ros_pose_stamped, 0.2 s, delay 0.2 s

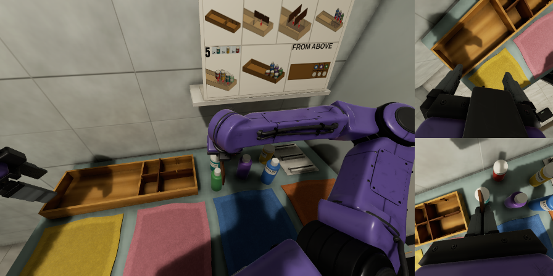R 416 -221 985, 46 -20 -86, -40 -92 0, 9. L 492 275 1013, 11 -23 -97, -90 -43 0, 94. Base. Head -25 42. Camera 126 -35 1357, 67 -31 -67, -42 -91 0
right_pose: {position: {x: 0.4159, y: -0.2211, z: 0.9853}, orientation: {x: 0.945, y: -0.197, z: 0.256, w: 0.055}}
right_gripper: {position: 0.0085}
left_pose: {position: {x: 0.4916, y: 0.2746, z: 1.0132}, orientation: {x: 0.837, y: -0.531, z: 0.111, w: 0.070}}
left_gripper: {position: 0.0940}
base: {forward: 0.0000, left: 0.0000, turn_left: 0.000}
head: {pan: -0.436, tilt: 0.732}

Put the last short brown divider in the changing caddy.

right_pose: {position: {x: 0.4482, y: -0.1286, z: 0.9764}, orientation: {x: 0.955, y: -0.141, z: 0.259, w: 0.036}}
right_gripper: {position: 0.0041}
left_pose: {position: {x: 0.4915, y: 0.2747, z: 1.0132}, orientation: {x: 0.837, y: -0.531, z: 0.111, w: 0.070}}
